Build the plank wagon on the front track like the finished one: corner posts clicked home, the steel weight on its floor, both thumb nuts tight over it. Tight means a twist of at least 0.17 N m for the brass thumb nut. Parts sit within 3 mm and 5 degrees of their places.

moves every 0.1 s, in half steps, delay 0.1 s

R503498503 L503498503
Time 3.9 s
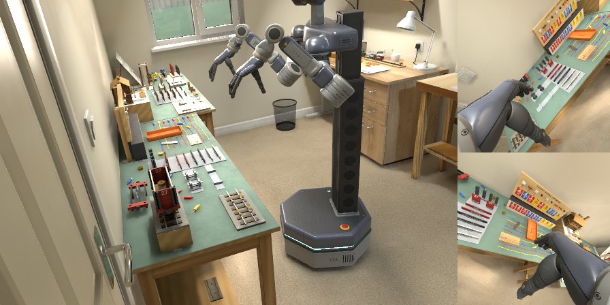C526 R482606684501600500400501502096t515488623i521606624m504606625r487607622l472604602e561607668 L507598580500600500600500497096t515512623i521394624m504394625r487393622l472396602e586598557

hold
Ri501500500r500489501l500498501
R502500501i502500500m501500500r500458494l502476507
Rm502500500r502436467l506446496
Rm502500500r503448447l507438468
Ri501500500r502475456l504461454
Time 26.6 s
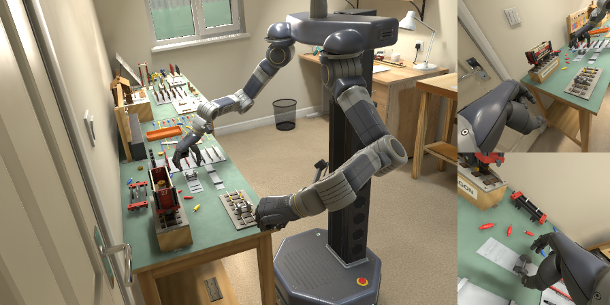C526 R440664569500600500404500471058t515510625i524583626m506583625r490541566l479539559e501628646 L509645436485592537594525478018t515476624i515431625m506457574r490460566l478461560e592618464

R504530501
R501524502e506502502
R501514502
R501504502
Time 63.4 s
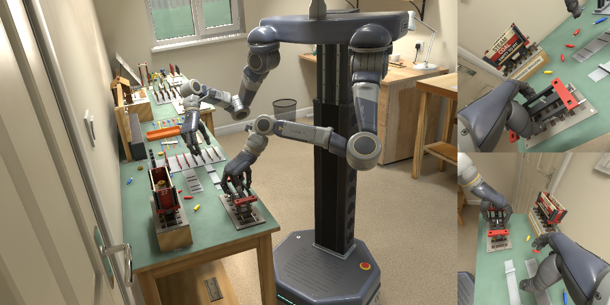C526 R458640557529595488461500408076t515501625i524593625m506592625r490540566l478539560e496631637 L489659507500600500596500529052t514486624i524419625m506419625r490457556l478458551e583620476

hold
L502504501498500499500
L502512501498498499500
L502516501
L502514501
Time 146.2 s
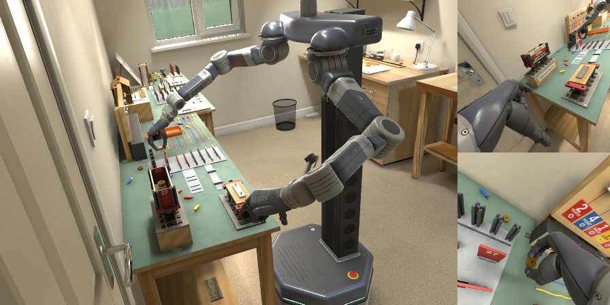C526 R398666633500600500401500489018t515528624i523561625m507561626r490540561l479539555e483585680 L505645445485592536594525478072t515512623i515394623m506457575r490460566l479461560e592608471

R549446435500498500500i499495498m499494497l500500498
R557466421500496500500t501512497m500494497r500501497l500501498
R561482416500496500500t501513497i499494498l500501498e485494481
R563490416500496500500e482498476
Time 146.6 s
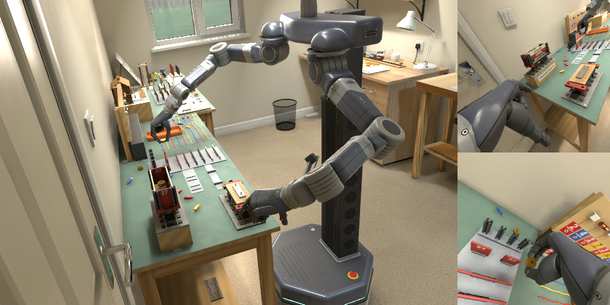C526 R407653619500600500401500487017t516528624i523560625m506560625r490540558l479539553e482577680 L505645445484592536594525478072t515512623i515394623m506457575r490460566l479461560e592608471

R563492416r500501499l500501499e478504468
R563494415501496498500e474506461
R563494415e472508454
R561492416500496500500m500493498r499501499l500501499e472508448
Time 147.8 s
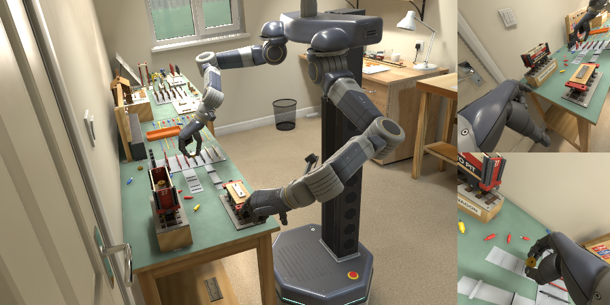C526 R447649562500600501402500479017t516528625i524561625m507560626r490542556l478542551e467581644 L505645445484592536594525478072t515512623i515394623m506457575r490460566l479461560e592608471

R562492418i499495499m499493496r500501500e501504406
R561490416498496499500e508504404
R563492416
R562492418500496500500
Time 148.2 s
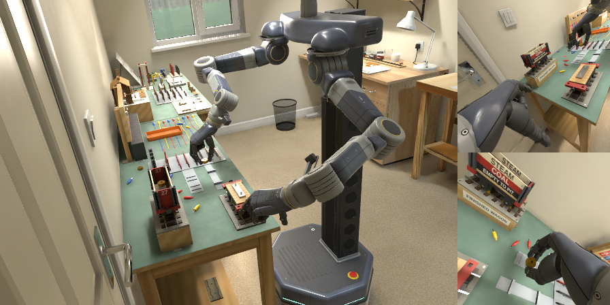C526 R461647543500600501403500477017t516528625i524561626m506560625r490543556l478542551e467582624 L505645445484592536594525478072t515512623i515394623m506457575r490460566l479461560e592608471

R561490416500496500500e528502406
R561492416e534496408
R562492418498496499500e542502408
R562492418e546500416
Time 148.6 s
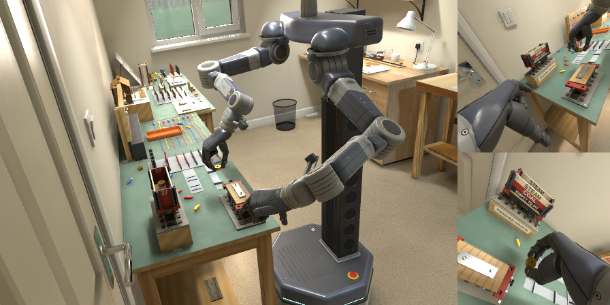C526 R474646523500600501403500474017t516528625i523561626m506560625r490543556l478542551e473582603 L505645445484592536594525478072t515512623i515394623m506457575r490460566l479461560e592608471

R559492422499496502500
R555494427
R545506440498498499500
R531526459498498499500t499512497i499494498
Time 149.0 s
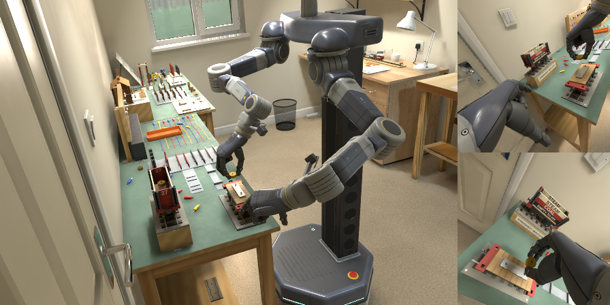C526 R487644506499600501404500472017t516528625i523561626m506560625r490543556l478542551e484583586 L505645445484592536594525478072t515512623i515394623m506457575r490460566l479461560e592608471

R517538478
R509536492e516510488
R502526501e508506494
hold
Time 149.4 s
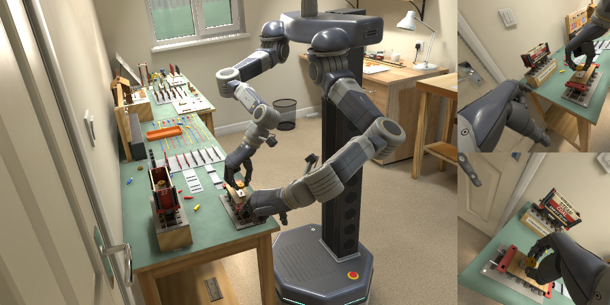C526 R491652499500600501404500471017t515528625i523560625m506560625r490543556l478542551e491586580 L505645445484592536594525478072t515512623i515394623m506457575r490460566l479461560e592608471

hold
hold
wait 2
R501498504
hold
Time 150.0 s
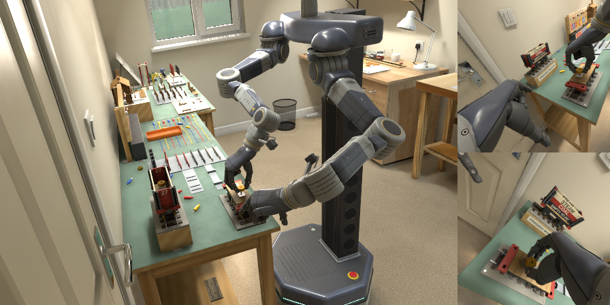C526 R491653499500600501404500471017t515528625i523560625m506560625r490543556l478542551e491587580 L505645445484592536594525478072t515512623i515394623m506457575r490460566l479461560e592608471

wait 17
Rt501512497m500493497
hold
hold
hold
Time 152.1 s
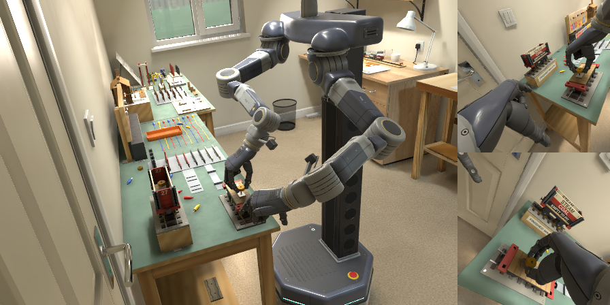C526 R491653499500600500404500471017t515528625i523560625m506560625r490543556l478542551e491587580 L505645445484592536594525478072t515512623i515394623m506457575r490460566l479461560e592608471

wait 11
R501502504499500498500
R501506504497500497500
R501510504
R499512502
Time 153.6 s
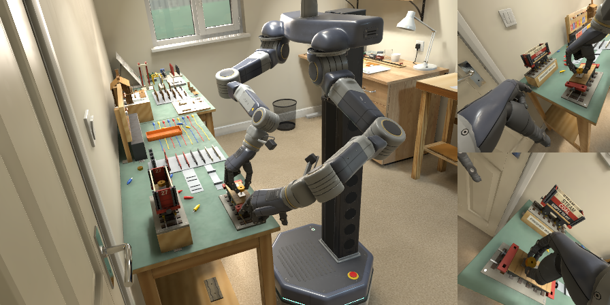C526 R491654499501600499404501471017t515528625i523560625m506560625r490543556l478542551e490587581 L505645445484592536594525478072t515512623i515394623m506457575r490460566l479461560e592608471

R499510502
hold
hold
hold
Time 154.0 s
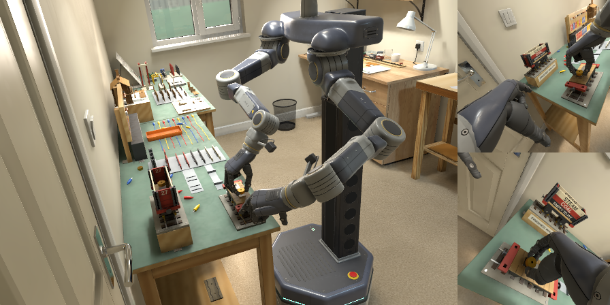C526 R491656499501600499404501471017t515528625i523560625m506560625r490543556l478542551e490588581 L505645445484592536594525478072t515512623i515394623m506457575r490460566l479461560e592608471

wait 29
Rt501511498i500496499
Rt500505499i500498500m500497499
Rt500499500i500501500m500501500
R503498503t500498500i499502500m500502500
Rt500497500i499503500m500503500
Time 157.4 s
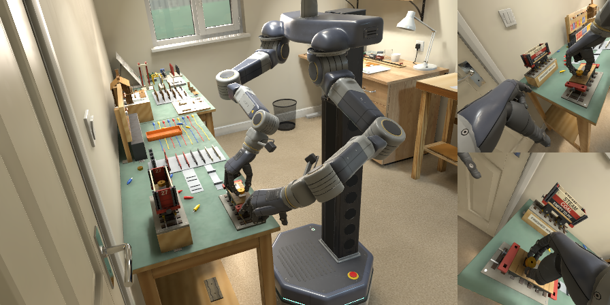C526 R491656499501600499404501471019t516526625i524561626m506561625r490543556l478542551e490588581 L505645445484592536594525478072t515512623i515394623m506457575r490460566l479461560e592608471

Rt500496500i500504500m500504500
Rt500494500i500509500m500510500r500499502l500499501
Rt500497499r500500504l501498505
Rr500499504l500499504
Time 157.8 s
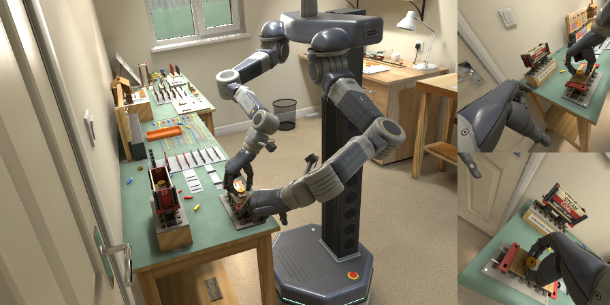C526 R491656499501600499404501471031t515522625i523568626m506568625r490542557l478541551e490588581 L505645445484592536594525478072t515512623i515394623m506457575r490460566l479461560e592608471

Rr500498506l501498504
Rr500498505l501499505
Rr500499504l501499504
R499496502
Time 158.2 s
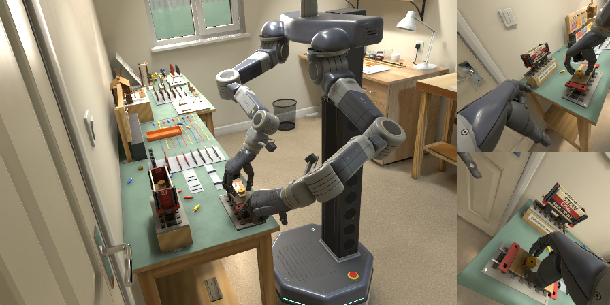C526 R491656499501600499404501471035t515522624i523572626m506572625r490540564l479539558e490588581 L505645445484592536594525478072t515512623i515394623m506457575r490460566l479461560e592608471

R501486502r500500502l500500501
R501470502
R501456504
R501446504
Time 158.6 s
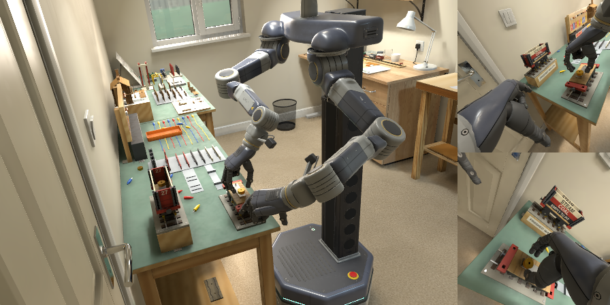C526 R491652499501600499404501471035t515521624i523572626m506572625r490540566l478539559e490587581 L505645445484592536594525478072t515512623i515394623m506457575r490460566l479461560e592608471

R501452502
R501466502e499480496
R501480502e499482498
R501492502e501494498
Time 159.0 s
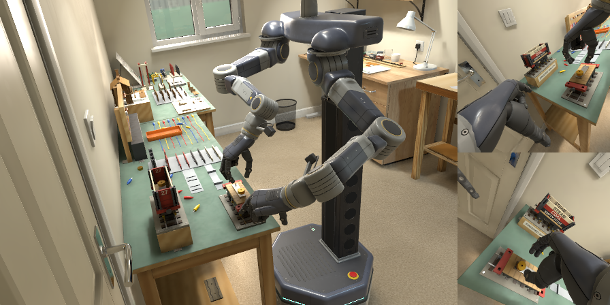C526 R491643499501600499404501471035t515521624i523572626m506572625r490540566l478539559e488582581 L505645445484592536594525478072t515512623i515394623m506457575r490460566l479461560e592608471

hold
hold
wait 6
B500500502
B500500512
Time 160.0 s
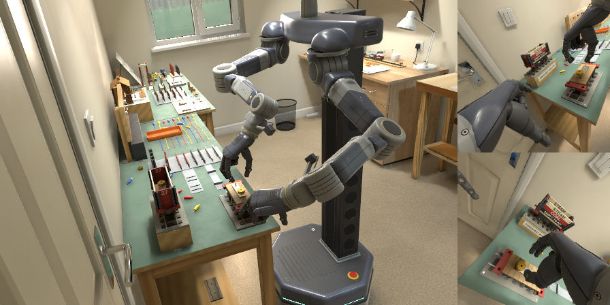C526 R491642499501600499404501471035t515521624i523572626m506572625r490540566l478539559e488582581 L505645445484592536594525478072t515512623i515394623m506457575r490460566l479461560e592608471

B500501529
B499502546
B499502557
B499502559
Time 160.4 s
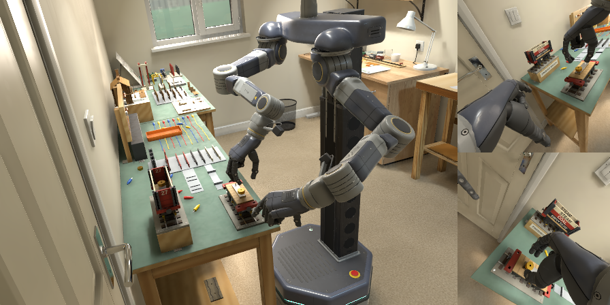C526 R498642493502600499407501463035t515521624i523572626m506572625r490540566l478539559e489582574 L517645439482592535596524485072t515512623i515394623m506457575r490460566l479461560e602608472

B500501553
B500501540
R496498505 B500500523
hold
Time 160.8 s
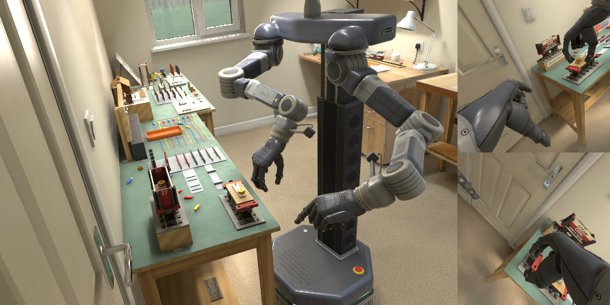C526 R516642481501600500414501449035t515521624i523572626m506572625r490540566l478539559e493582560 L543645431476592531597525501072t515512623i515394623m506457575r490460566l479461560e621608477

hold
hold
hold
hold
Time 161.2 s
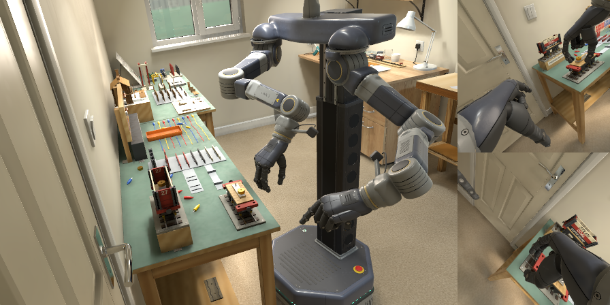C526 R516642480501600499414501448035t515521624i523572626m506572625r490540566l478539559e493582559 L544645431476592531597525502072t515512623i515394623m506457575r490460566l479461560e622608478

hold
hold
R499498504 L499498504
hold
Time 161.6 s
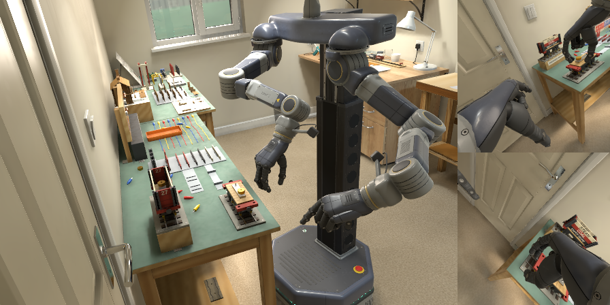C526 R517642480501600500415501448035t515521624i523572626m506572625r490540566l478539559e494582559 L544645431476592531597525502072t515512623i515394623m506457575r490460566l479461560e622608478

hold
hold
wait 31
R498480506t500499500i500502499m500501500
R492464512500502500500
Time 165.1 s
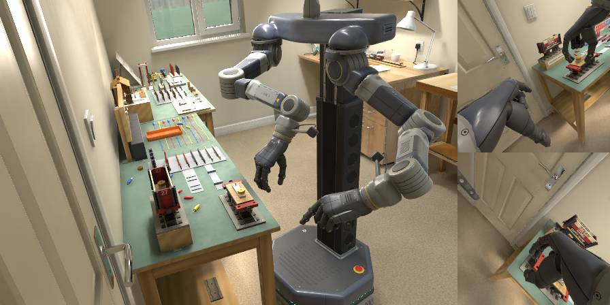C526 R517642480501600500415501448035t515521624i523572626m506572625r490540566l478539559e493582559 L544645431476592531597525502072t515512623i515394623m506457575r490460566l479461560e622608478

R476466524500504500500t500499501
R459478538500508500500
R440492555500512500500e446496540
R426504567500514500500e436500554
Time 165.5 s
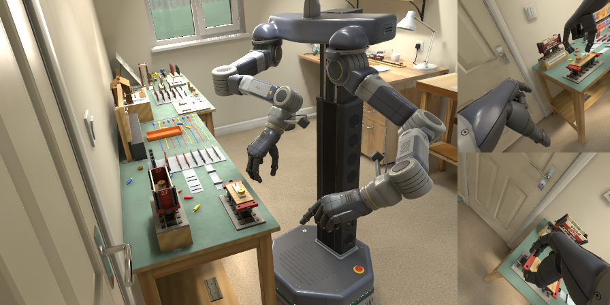C526 R510636486501600499412501452038t515520625i523574625m507573625r490540566l478539559e488579562 L544645431476592531597525502072t515512623i515394623m506457575r490460566l479461560e622608478

R419510574500514500500e436502560
R421512575502514501500e441506564
R422510573502514501500e446506567
R420510572502514501500e452508569
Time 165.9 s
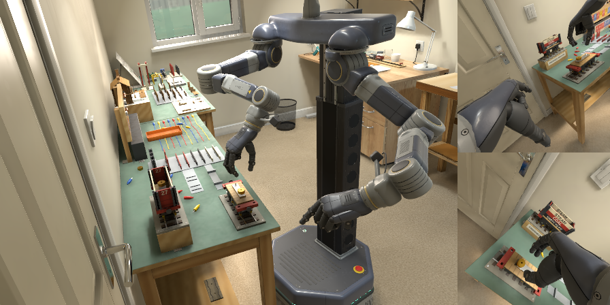C526 R492638502501600499408501462038t515520625i523574625m507573625r490540566l478539559e474580576 L544645431476592531597525502072t515512623i515394623m506457575r490460566l479461560e622608478

R420510572500514500500e455502574
R419510574500514500500e461502574
R419510574502516501500e467504574
R422510573502516501500e471500575
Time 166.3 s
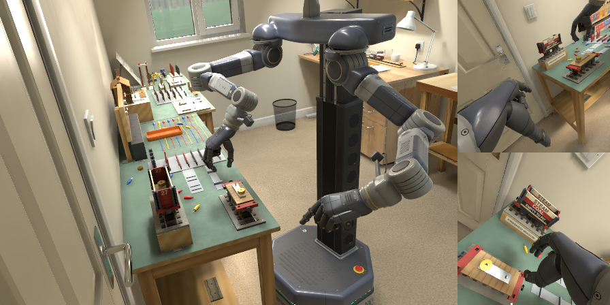C526 R474640517501600499404501472038t515520625i523574625m507573625r490540566l478539559e463581592 L544645431476592531597525502072t515512623i515394623m506457575r490460566l479461560e622608478

R422510571500514500500e477502577
R420510572500514500500e483504578
R419510574500514500500e487500578
R420510572499514502500e491496572
